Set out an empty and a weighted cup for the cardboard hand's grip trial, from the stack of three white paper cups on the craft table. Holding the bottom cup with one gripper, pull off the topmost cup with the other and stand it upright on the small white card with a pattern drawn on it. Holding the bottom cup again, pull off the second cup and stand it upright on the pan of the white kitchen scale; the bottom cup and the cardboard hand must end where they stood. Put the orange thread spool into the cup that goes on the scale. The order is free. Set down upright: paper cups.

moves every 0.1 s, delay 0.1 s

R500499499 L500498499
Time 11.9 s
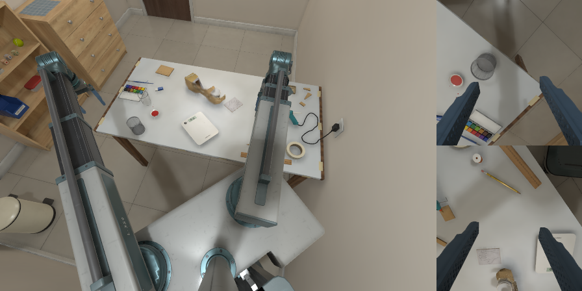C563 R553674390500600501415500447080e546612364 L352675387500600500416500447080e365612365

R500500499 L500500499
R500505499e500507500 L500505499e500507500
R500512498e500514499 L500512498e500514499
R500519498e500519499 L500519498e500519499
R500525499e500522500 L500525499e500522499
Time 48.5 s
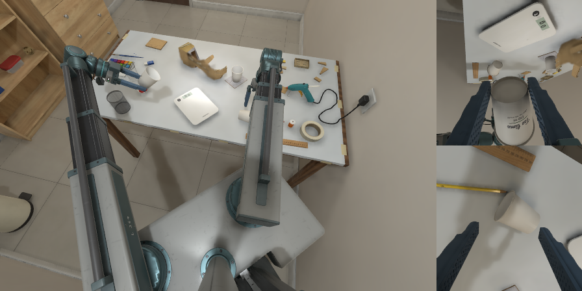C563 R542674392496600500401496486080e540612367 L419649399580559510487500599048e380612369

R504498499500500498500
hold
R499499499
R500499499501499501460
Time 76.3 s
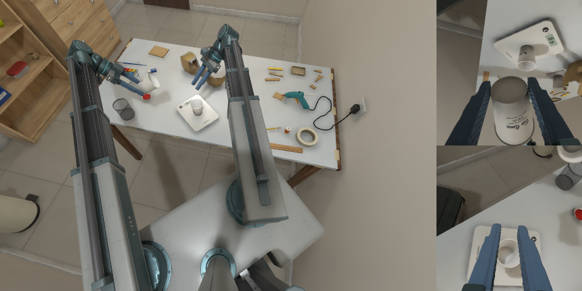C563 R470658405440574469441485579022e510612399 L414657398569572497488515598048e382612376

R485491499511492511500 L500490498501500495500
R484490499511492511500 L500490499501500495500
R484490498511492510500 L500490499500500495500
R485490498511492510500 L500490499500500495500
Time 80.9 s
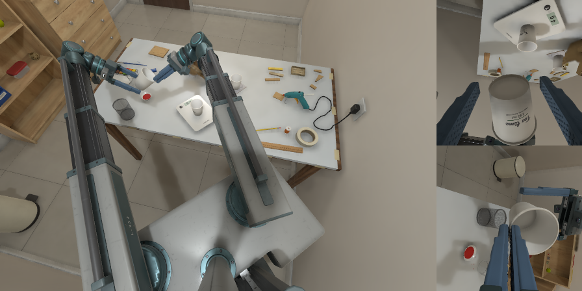C563 R430645401417553483445417507003e489612387 L414650398579561499490515598080e376612376

R510498501 L493498498
R518499502 L486499497
R526500504500501499500 L479500496500500501500
R535502511499502497500 L475502495500500502500
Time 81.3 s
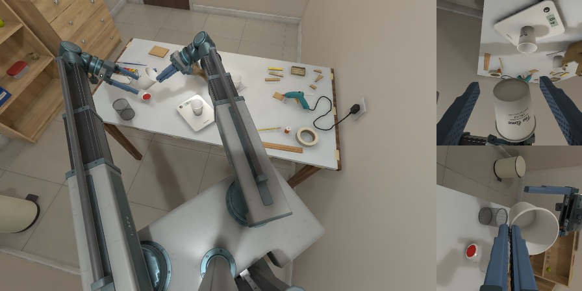C563 R434645402417553483445417507003e492612388 L411650398579561499490515598080e373612375

R541506519497502495500 L473504495500500504500
R543509525496503493500 L476504496500500504500
R544510527496504492500 L480504496500500503500
R545510527496505492500 L487502497500501502500
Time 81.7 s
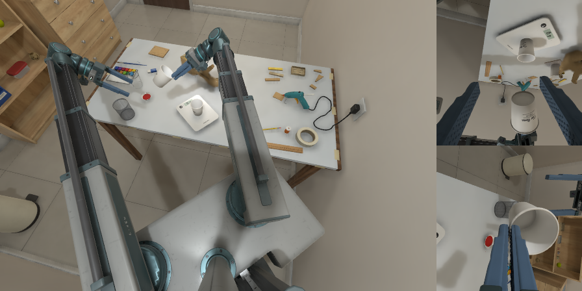C563 R450648410420557484441420512003e504612394 L400652396576564499489515598080e365612374

R544510527497505492500
R544510528497504492500 L500499499500500501500
R544510528496505492500
R544509528496505492500
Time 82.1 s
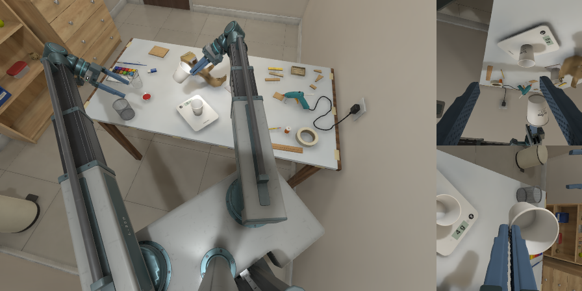C563 R469653422425565485433428521003e517612405 L397653396575566498490514598080e363612374

R544509527497505492500
R544509528497505492500
R544509528497505492500
R543509528498506492500
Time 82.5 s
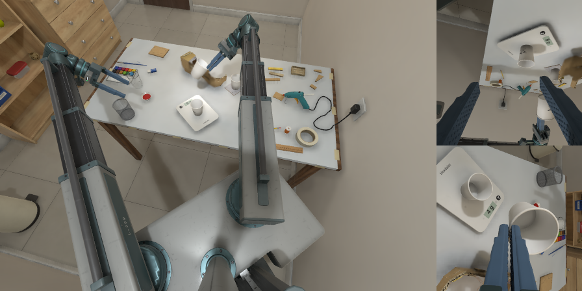C563 R488657434432572487428437530003e529612416 L397653396575566498489514598080e363612374

R543509529498506492500
R542510531498506491500
R540511533498506489500
R537513535499506488500
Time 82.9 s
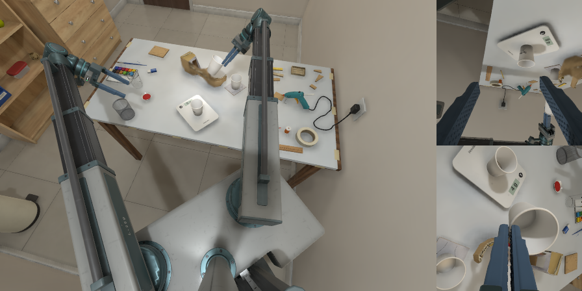C563 R506662447440579490424448538003e541612428 L397653396575566498489514598080e363612374

R532513537500507486500
R522514538501506484500
R507514537503505483500
R491513534504503482500 L499498499
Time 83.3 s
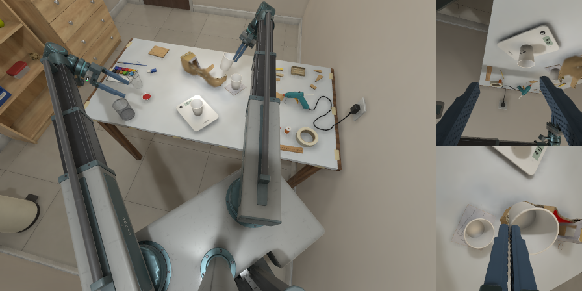C563 R520668463456590493419463546003e544612441 L397653396575566498489514598080e363612374

R479510529505502482500
R473507524505501483500
R473504520504501485500
R478501516503500488500
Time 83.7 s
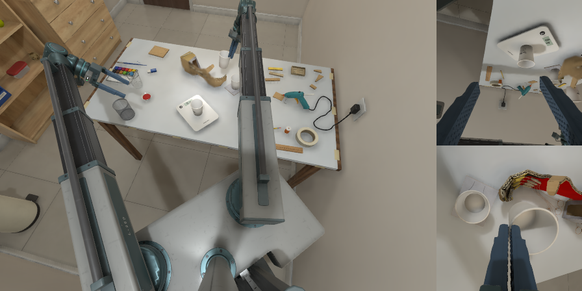C563 R513673476480598500414482547003e525612450 L397654396575566498490514598080e363612374

R485499512503500492500
R491498507502500495500
hold
hold
